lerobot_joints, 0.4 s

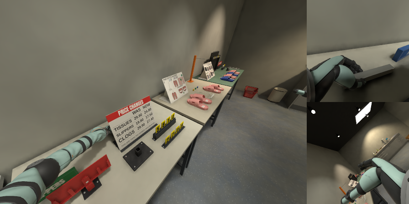R joints 12 43 44 142 44 -81 134, 384 -460 513, 96 23 16, 21 -97 16, 81, tips 13 -10 103, 18 89 104, 3 90 105. L joints 52 38 -55 44 48 -25 105, 690 303 17, 45 -54 -70, -68 -72 12, 15, tips 13 -26 104, 20 -53 105, 5 -54 105. Torso joints 326. Base. Camera 110 -1 630, 86 0 -52, 0 -100 0
{"right_j1.pos": 11.6, "right_j2.pos": 43.4, "right_j3.pos": 43.7, "right_j4.pos": 142.2, "right_j5.pos": 44.1, "right_j6.pos": -80.9, "right_j7.pos": 133.8, "right_grip.pos": 100, "right_thumb_x.pos": 12.6, "right_thumb_y.pos": -10.3, "right_thumb_z.pos": 103.3, "right_index_x.pos": 17.8, "right_index_y.pos": 89.0, "right_index_z.pos": 104.3, "right_middle_x.pos": 3.4, "right_middle_y.pos": 89.6, "right_middle_z.pos": 105.3, "left_j1.pos": 51.7, "left_j2.pos": 37.6, "left_j3.pos": -55.2, "left_j4.pos": 44.3, "left_j5.pos": 47.8, "left_j6.pos": -25.4, "left_j7.pos": 105.1, "left_grip.pos": 18, "left_thumb_x.pos": 13.1, "left_thumb_y.pos": -25.9, "left_thumb_z.pos": 104.3, "left_index_x.pos": 20.2, "left_index_y.pos": -52.8, "left_index_z.pos": 105.1, "left_middle_x.pos": 5.2, "left_middle_y.pos": -53.9, "left_middle_z.pos": 104.8, "t1.pos": 326.3, "forward.pos": 0.0, "left.pos": 0.0, "turn_left.pos": 0.0}

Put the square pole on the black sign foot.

{"right_j1.pos": 11.5, "right_j2.pos": 43.4, "right_j3.pos": 43.9, "right_j4.pos": 142.4, "right_j5.pos": 44.2, "right_j6.pos": -81.0, "right_j7.pos": 133.8, "right_grip.pos": 100, "right_thumb_x.pos": 12.6, "right_thumb_y.pos": -10.3, "right_thumb_z.pos": 103.3, "right_index_x.pos": 17.8, "right_index_y.pos": 89.0, "right_index_z.pos": 104.3, "right_middle_x.pos": 3.4, "right_middle_y.pos": 89.6, "right_middle_z.pos": 105.3, "left_j1.pos": 49.9, "left_j2.pos": 41.6, "left_j3.pos": -53.5, "left_j4.pos": 51.3, "left_j5.pos": 46.6, "left_j6.pos": -29.4, "left_j7.pos": 108.1, "left_grip.pos": 0, "left_thumb_x.pos": 14.2, "left_thumb_y.pos": -39.9, "left_thumb_z.pos": 100.3, "left_index_x.pos": 19.2, "left_index_y.pos": -45.8, "left_index_z.pos": 103.1, "left_middle_x.pos": 5.0, "left_middle_y.pos": -46.8, "left_middle_z.pos": 102.7, "t1.pos": 326.3, "forward.pos": 0.0, "left.pos": 0.0, "turn_left.pos": 0.0}
